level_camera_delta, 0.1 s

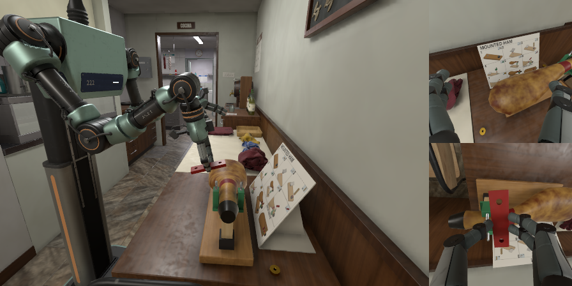R -18 243 568, 24 96 12, -6 -11 99, 25, tips 0 -21 145, 12 21 146, -12 20 146. L 19 167 964, 78 51 -36, -45 7 -89, 126, tips 0 90 136, 12 -89 137, -12 -89 137. Base. Camera 556, 0 30 95, 100 -1 0

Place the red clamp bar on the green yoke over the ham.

R536501494498504510485t500515495i500488497m500488496 L500500500500500500500t500500500i500499500m500500500 B500500500
